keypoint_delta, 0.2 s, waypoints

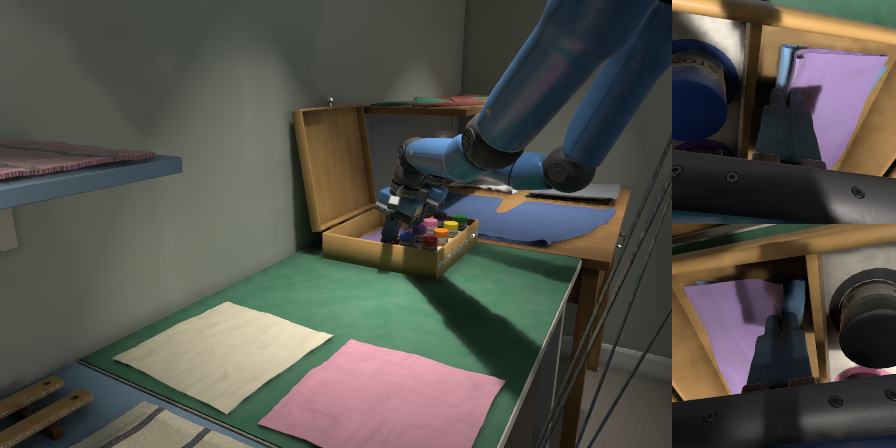R 204 383 1321, -25 96 15, 82 29 -50, 2. L 118 382 1180, -25 95 16, -82 -30 49, 2. Base. Camera 426, 0 27 96, 100 1 0

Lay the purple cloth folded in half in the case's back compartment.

R500500500504502498496499502 L500500500497499502504502498
